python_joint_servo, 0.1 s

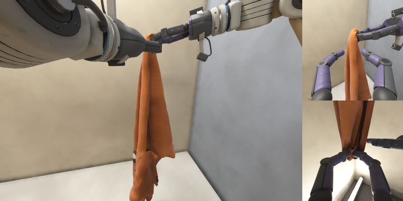R joints 125 39 -59 78 -64 24 13, 460 -124 1695, 49 84 -21, -86 51 1, 1, tips 0 -12 144, 0 5 143. L joints 154 6 -94 102 -54 -26 -100, 423 -81 1665, 85 -52 -1, -52 -85 -1, 42, tips 0 30 146, 0 -29 147. Torso joints 723. Base. Head -14 18. Camera 105 -25 1636, 92 -23 -32, -25 -97 0
right.servo_j([2.184, 0.677, -1.033, 1.358, -1.113, 0.413, 0.231])
right.gripper.move(0.001)
right.move_thumb(0.000, -0.012, 0.144)
right.move_index(0.000, 0.005, 0.143)
left.servo_j([2.690, 0.097, -1.640, 1.775, -0.945, -0.449, -1.737])
left.gripper.move(0.042)
left.move_thumb(0.000, 0.030, 0.146)
left.move_index(0.000, -0.029, 0.147)
torso.move(0.723)
base.move(0.000, 0.000, 0.000)
head.move(-0.250, 0.321)

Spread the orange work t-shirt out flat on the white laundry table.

right.servo_j([2.184, 0.679, -1.031, 1.361, -1.113, 0.413, 0.233])
right.gripper.move(0.000)
right.move_thumb(0.000, 0.018, 0.126)
right.move_index(0.000, -0.033, 0.113)
left.servo_j([2.663, 0.065, -1.658, 1.708, -0.907, -0.454, -1.785])
left.gripper.move(0.043)
